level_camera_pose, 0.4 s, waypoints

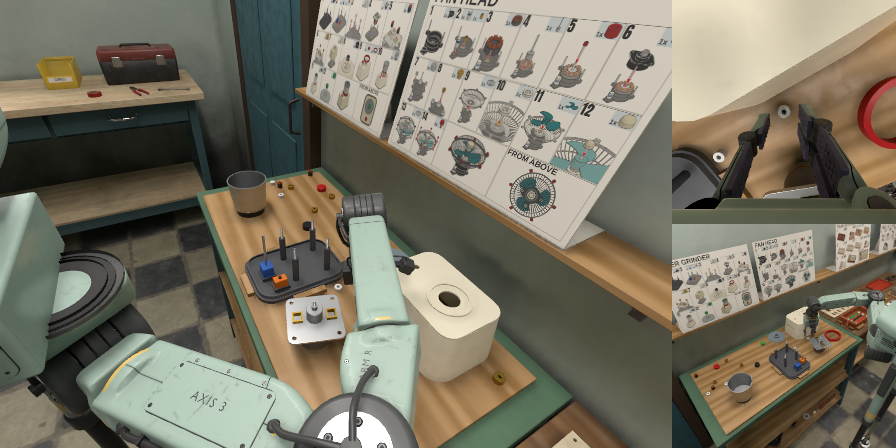R 91 552 458, 14 99 0, -3 0 -100, 36. Base. Camera 615, 2 58 81, 100 -3 0
R523638365514599500497500400036 B500500500

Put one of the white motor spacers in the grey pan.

R524645365
